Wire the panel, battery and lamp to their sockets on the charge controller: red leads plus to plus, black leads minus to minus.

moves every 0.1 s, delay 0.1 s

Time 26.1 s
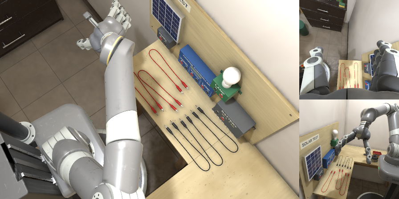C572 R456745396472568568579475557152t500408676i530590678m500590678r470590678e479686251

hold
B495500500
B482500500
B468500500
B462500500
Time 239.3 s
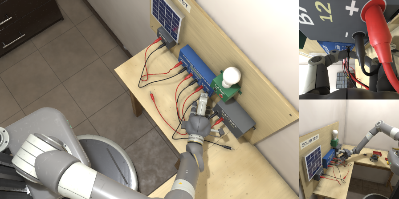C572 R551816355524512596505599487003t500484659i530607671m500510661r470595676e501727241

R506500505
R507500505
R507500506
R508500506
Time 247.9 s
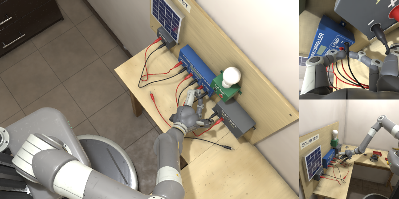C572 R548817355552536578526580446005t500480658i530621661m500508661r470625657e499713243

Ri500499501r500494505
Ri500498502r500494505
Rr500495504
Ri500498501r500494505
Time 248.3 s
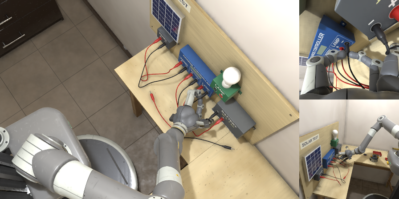C572 R548817355552535578526580446004t500481658i530619662m500509661r470618662e499713243

Rr500494505
Ri500498501r500495504
Ri500495503
Ri500494504
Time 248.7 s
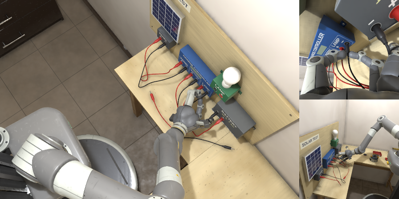C572 R548817355552535578526580446004t500481658i530616664m500509661r470612667e499713243

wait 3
Rt500505497i500501500m500493496
Rt500511494i500501500m500484490
Rt500518489i500496502m500475481r500498501
Ri500494504r500495503
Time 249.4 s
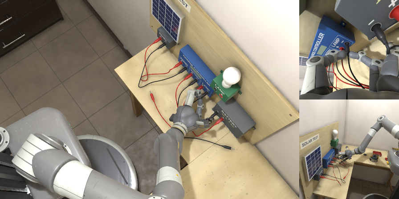C572 R548817355552535578526580446004t500482658i530612667m500509661r470611668e499713243

R502500501t500520488i500493505m500471479r500493504
R503500502t500522486i500492505m500469475r500492505
R505500504t500523485i500495503m500467473r500492504
R507501505r500494503
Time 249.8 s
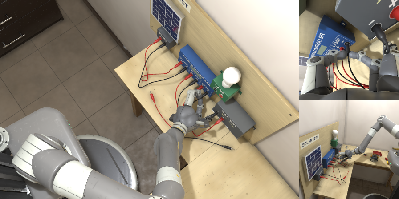C572 R548816355552535578527580446004t500482658i530603673m500510661r470603672e499714243

R508501506i500498501r500495502
R510500507r500495502
R511500507500500500500
Ri500497501
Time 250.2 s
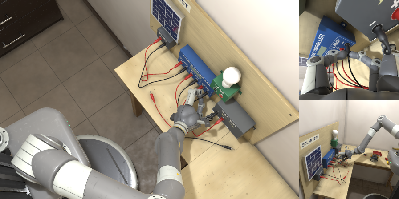C572 R549816356552535578527580446004t500482658i530601674m500510661r470596675e499714243

R507501504
hold
Ri500496502
hold
R506501504
R507501505
R508501505
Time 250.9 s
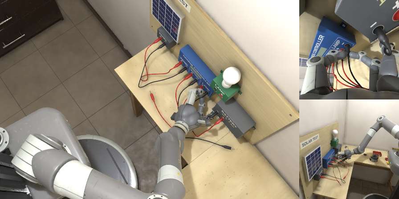C572 R550816356552535578527580446004t500482658i530596676m500510661r470595676e499714244

R508501505
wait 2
R503500502t500520487i500501499m500470477r500502499e500501499
R500500499t500510493i500513493m500485488r500513493e498501495
R499500499t500498499i500520488m500504497r500521488e499500498
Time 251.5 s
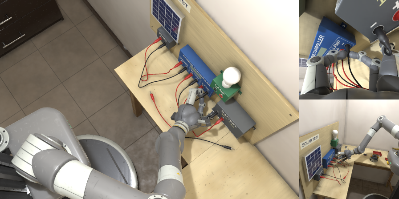C572 R550816356552535578526580446004t500482658i530596676m500510661r470595676e499714244

Rt500494500i500520487m500512499r500523486
Rt500493501i500518486m500513501r500518487
R499499499t500495500i500516487
R493494493t500498500i500512489m500503501
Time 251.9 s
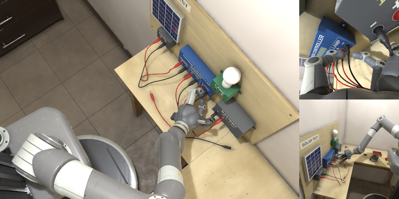C572 R550816356552535578526580446020t500477658i530622659m500520660r470622660e499714243

R487487487i500505495
R481477485499498501500i500498502m500499500
R477469486499496502500i500495504e476464485
R475464487498494503500i500496504e469462482
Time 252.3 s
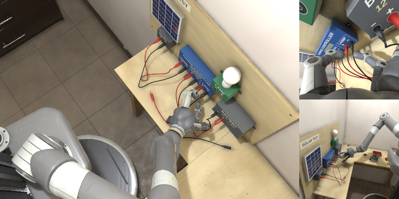C572 R543809351550536578527580446022t500476658i530628654m500522660r470624657e495707240

R475463487498493504500e464461481
R475463486498493504500e461463482
R475463487499494504500i500499501e459467482
R476463487499495503500e457470484
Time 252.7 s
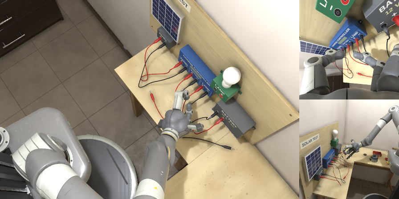C572 R532793345541542581527580446022t500476658i530625656m500521660r470624657e479689233

R477465487499495502500e457472487
R480470489499496502500e461475493
R484476491500497502500
R491486496
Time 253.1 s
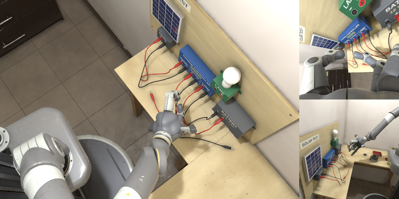C572 R522779339535545582527579445022t500476658i530625657m500521660r470624657e461675229

hold
R500500501
hold
R500499499499500500500
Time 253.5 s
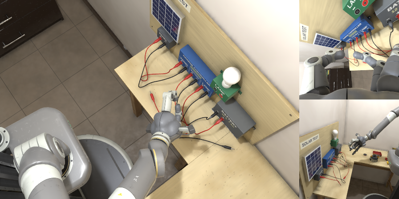C572 R521776339534545583527580446022t500476658i530625657m500521660r470624657e456672230

R502496496495501499500
R505495491491501499500
R512498487487501500500
R521502485483501500500
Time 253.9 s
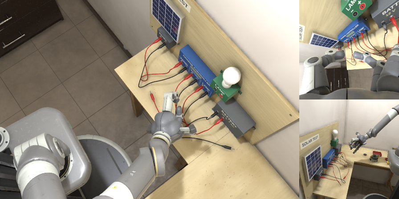C572 R522775336535550579527576440022t500476658i530625657m500521660r470624657e452666235

R527507486482501501500
R529510486482501501500
R530514487483501500500e513493532
R530517489483502500500e518500524
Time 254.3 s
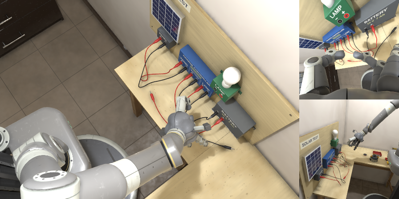C572 R534779329535571561525556421022t500476658i530625657m500521660r470624657e452656254

R530521489484502499500e522504521
R531525489485502496500e525507522
R530528487485502494500e526509519
R529528481485502491500
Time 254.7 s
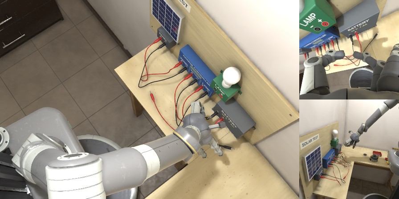C572 R547790323539582542525535410022t500476658i530625657m500521660r470624657e462658263

R525527476487501488500
R521525472489501486500
R518524469490501484500
R517524469491500483500
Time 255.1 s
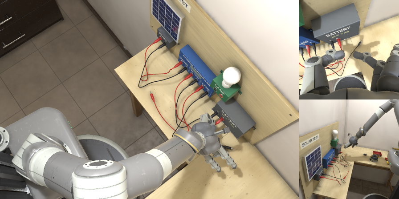C572 R559801312554580526528513405022t500476658i530625657m500521660r470624657e472665260

R516528473492500484500
R517536480493500485500
R518543490494500487500
R517548501496500490500
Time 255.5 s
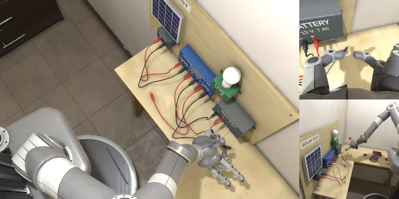C572 R567814301571568518530494405022t500476658i530625657m500521660r470624657e482684243

R515548509497500493500
R513544515497501496500
R511537516498501498500
R508527515498501499500
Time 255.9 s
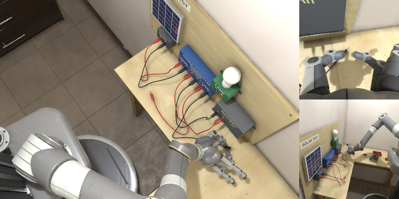C572 R575833306577562515529487405022t500476658i530625657m500521660r470624657e496708242

R505516510
R502507505
hold
hold
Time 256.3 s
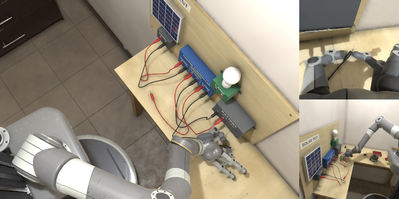C572 R577839309577562514528485405022t500476658i530625657m500521660r470624657e501716246

hold
R500501500
R500503500499501500500
R501505501
R501506501
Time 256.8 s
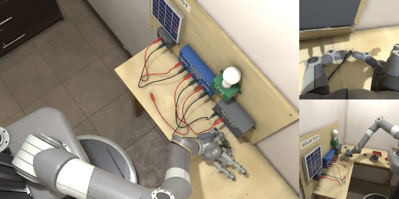C572 R577840309577562513528484405022t500476658i530625657m500521660r470624657e501716247

R501505500500501500500
R501505499
R502505500
R502505500
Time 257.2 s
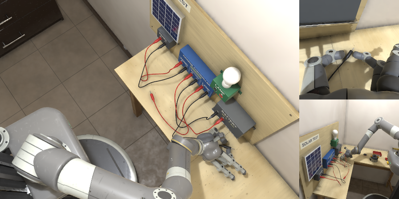C572 R578842309577562512527484405022t500476658i530625657m500521660r470624657e502719247

R501505499
R501505499
R502505500
R501504500
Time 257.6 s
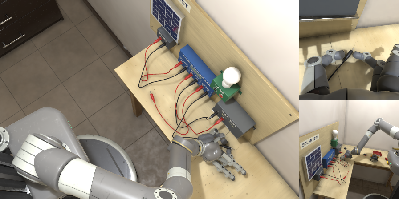C572 R579844309577562512527484405022t500476658i530625657m500521660r470624657e503721248

hold
hold
R501503500500505500500t500505500m500495500
R501504499499511500500
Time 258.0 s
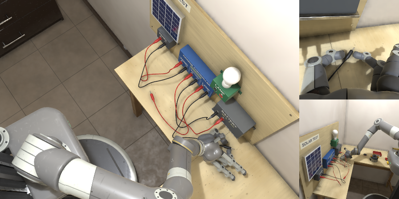C572 R579845309578562511526485405021t500476658i530625657m500521660r470624657e503722248

R501503499499513500500m500495500
R501503499499514500500t500503501m500495500e506510511
R501503499499514499500t500503501m500495500
R501503499499513499500t500503500m500495499
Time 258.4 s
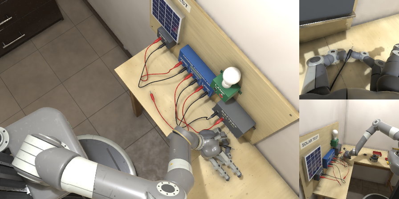C572 R579845309578563499510485402011t500481658i530625657m500515660r470624657e505724252

R501503500498508500500t500499500m500499500
R501503499t500506496i500498502m500489493r500497503
R501502498499501500500t500512492i500495505m500478484r500493506
Rt500518488i500491507m500471478r500493506
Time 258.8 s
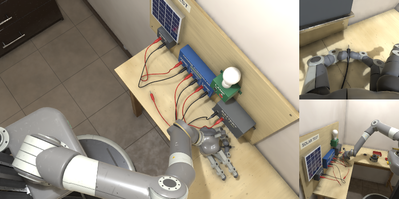C572 R579845308578562489499485401004t500484657i530624658m500511659r470623658e507726256

R500499499i500492507r500492506
R500495499t500520487i500492506m500470478r500492506
R500491498t500521486i500492506r500492506
R498490496i500492505r500492505
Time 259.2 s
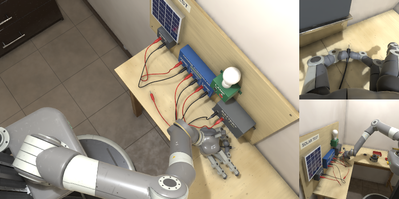C572 R579844308578562489498484401004t500484658i530614666m500510659r470615665e507725256

R497490495i500492505r500492505
R498491496i500493504r500492505
Ri500493504r500492505
R500499499r500492505
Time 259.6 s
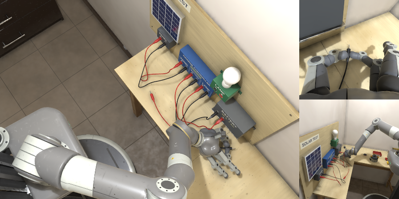C572 R578840306578562489498484401003t500484658i530604672m500511660r470605671e506721254

Ri500495502r500493503
hold
R500499498i500497501r500497501
R499497489i500496502r500497501
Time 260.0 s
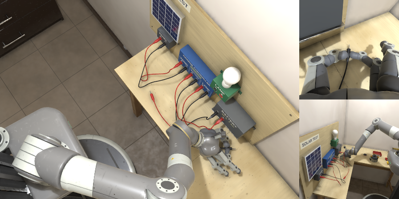C572 R578840306578562489498484401003t500484658i530598675m500511660r470597675e505721254

R498494477500499501500
R495484469
R492473468501499501500
R490462478501498500500t500518487i500498501m500474482r500498501e477462480
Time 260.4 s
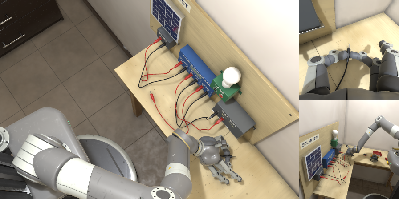C572 R577836297577562489499484401003t500484658i530595677m500511660r470595676e502715248

R488455489t500515490i500496501m500478487r500496502e476459487
R485454501501497499500t500512492m500483490r500495502
R483456512502494498500t500513491i500499500m500481488r500499501
R480461521502490497500t500515490i500502499m500478485r500501500
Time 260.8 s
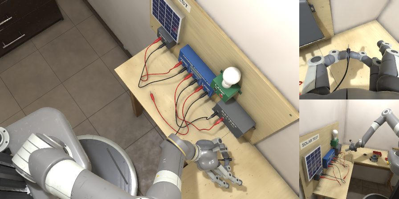C572 R570816293579562494504486401003t500484658i530591678m500511660r470591678e491697242

R478468528503488496500t500517488i500503499m500475482r500503499
R477474534504486496500t500519487m500472480e485488490
R478477537504484497500t500520485m500470477
R479476536504483499500i500501500
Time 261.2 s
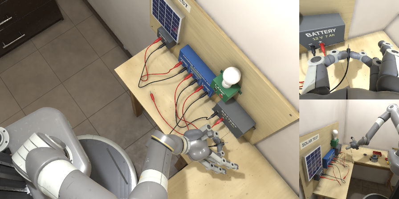C572 R560802306581557512522490403003t500484658i530593677m500511660r470593677e482686240

R479473535503483502500r500501499
R478471534503485504500
R477471533502486505500
R476472533502486505500
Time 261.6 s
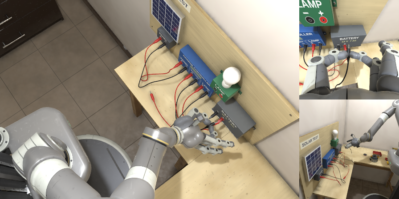C572 R552791320575558531542494409003t500484658i530594677m500511660r470594676e473676241

R479473534501487505500
R489479536501489504500
R501486536501490503500
R510494528501493502500t500519486m500471479
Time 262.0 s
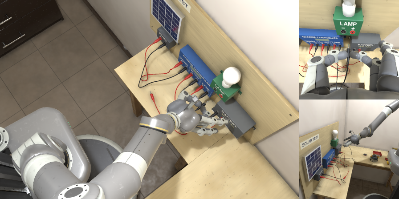C572 R543780337563563546559499419003t500484658i530594677m500511660r470594676e464664248

R512499516501496501500
R507500507t500518487i500499500m500474481r500499501
R503500502t500515489i500497501m500478485r500497501
R501500501t500512492i500496502m500483490r500495502
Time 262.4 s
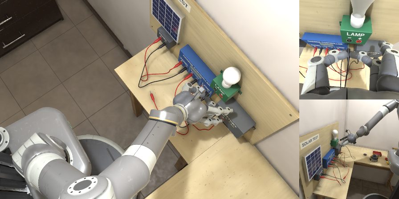C572 R547779344560563549563501423003t500484658i530593677m500511660r470594676e467665251

Rt500510493i500498501m500486492r500498501
Ri500501500r500501500
Ri500502499r500503499
hold
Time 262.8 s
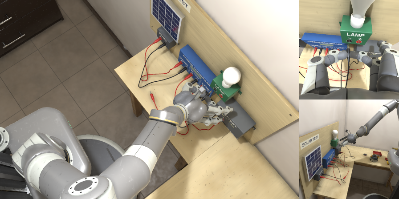C572 R548779344560563550563501423003t500484658i530592678m500511661r470592677e468666251

hold
Ri500502499
hold
hold
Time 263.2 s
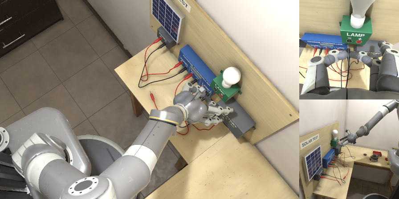C572 R548779344560563550563501423003t500484658i530593677m500511661r470593677e468666251

R501499503500507499500
R502499505500512499500
R503500506499509500500t500511493m500484490r500501499
R504500504t500513491m500481487
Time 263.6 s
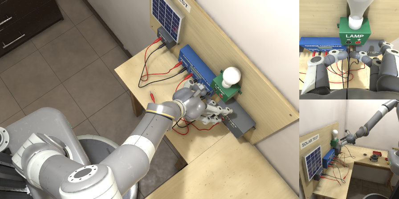C572 R548779345565563543555500417003t500484658i530594677m500511661r470593677e468664257

R505499501i500499500m500481488
R504499502t500510493m500485491r500499501
R502500503r500500501
R502500502i500501500
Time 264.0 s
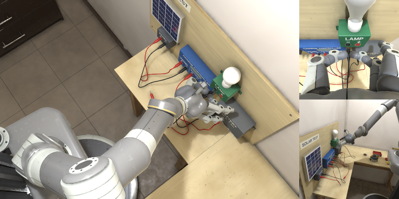C572 R550779346565563542554500416003t500484658i530593677m500511661r470594676e469663260

hold
hold
R500500500500500499500
hold
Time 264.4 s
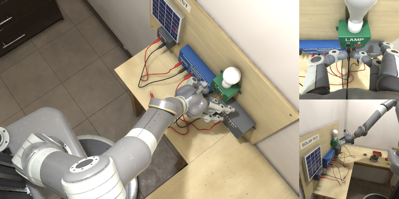C572 R551779347566563542554500416003t500484657i530594677m500511661r470594677e469663261

hold
hold
hold
hold
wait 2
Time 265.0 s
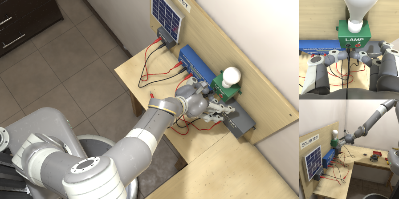C572 R551779347566563542554500416003t500484657i530594677m500511661r470594677e470663261

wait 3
R502500502
R505500504
R506499505m500483489r500500499
R506499505t500512492m500480486
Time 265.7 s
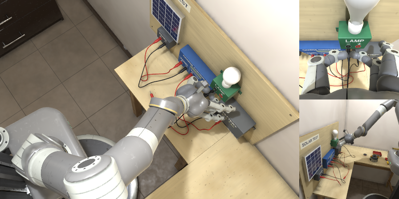C572 R552779347566563542554500416003t500484657i530594677m500511661r470594677e470663261

R505499504t500514491m500477484r500501499
R505500504t500516489m500474481
R504501504t500518488m500471478
R504501503t500520486m500469475
